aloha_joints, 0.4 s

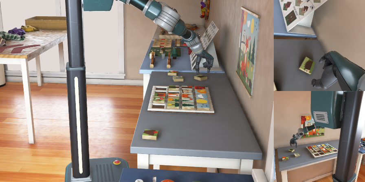R joints 59 24 -93 71 37 -38 48, 617 -19 58, 0 -2 -100, 92 39 -1, 41, tips 15 8 124, 15 85 126, 7 43 74, -10 40 66, -21 39 59. Torso joints 855. Base. Camera -55 -1941 589, 14 94 -31, 99 -15 0
[1.027, 0.423, -1.624, 1.237, 0.644, -0.660, 0.842, 0.43, 0.015, 0.008, 0.124, 0.015, 0.085, 0.126, 0.007, 0.043, 0.074, -0.010, 0.040, 0.066, -0.021, 0.039, 0.059, 0.855, 0.000, 0.000, 0.000]

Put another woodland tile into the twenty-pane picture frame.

[1.040, 0.364, -1.646, 1.138, 0.760, -0.571, 0.707, 0.43, 0.015, 0.008, 0.124, 0.015, 0.085, 0.125, 0.007, 0.044, 0.074, -0.010, 0.040, 0.066, -0.021, 0.039, 0.060, 0.855, 0.000, 0.000, 0.000]
